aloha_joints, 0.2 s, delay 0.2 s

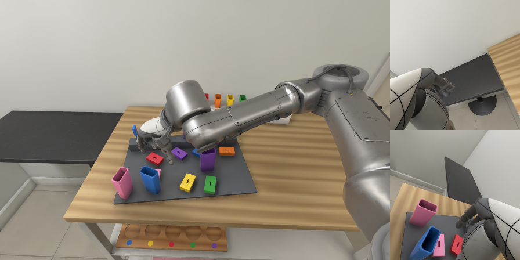R joints 77 56 -75 136 53 -65 63, 530 -35 942, 0 -1 -100, 75 66 -1, 56, tips 11 2 134, 16 100 135, 7 47 80, -11 43 71. L joints 61 89 -31 129 82 -85 57, 561 354 1127, 0 0 -100, -100 0 0, 104, tips 9 10 133, 25 -112 135, 7 -113 135, -11 -113 131. Torso joints 639. Base. Head -18 39. Camera 136 -26 1349, 73 -24 -63, -31 -95 0
[1.064, 1.551, -0.543, 2.246, 1.425, -1.484, 0.992, 1.00, 0.009, 0.010, 0.133, 0.025, -0.112, 0.135, 0.007, -0.113, 0.135, -0.011, -0.113, 0.131, 1.349, 0.969, -1.317, 2.373, 0.928, -1.140, 1.100, 0.54, 0.011, 0.002, 0.134, 0.016, 0.100, 0.135, 0.007, 0.047, 0.080, -0.011, 0.043, 0.071, 0.639, 0.000, 0.000, 0.000, -0.319, 0.683]

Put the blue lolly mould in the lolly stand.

[1.066, 1.551, -0.542, 2.246, 1.427, -1.485, 0.991, 1.00, 0.009, 0.010, 0.133, 0.025, -0.112, 0.135, 0.007, -0.113, 0.135, -0.011, -0.113, 0.131, 1.346, 0.894, -1.335, 2.381, 0.888, -1.145, 1.101, 0.54, 0.010, 0.002, 0.134, 0.016, 0.100, 0.135, 0.007, 0.047, 0.080, -0.011, 0.043, 0.071, 0.638, 0.000, 0.000, 0.000, -0.316, 0.684]
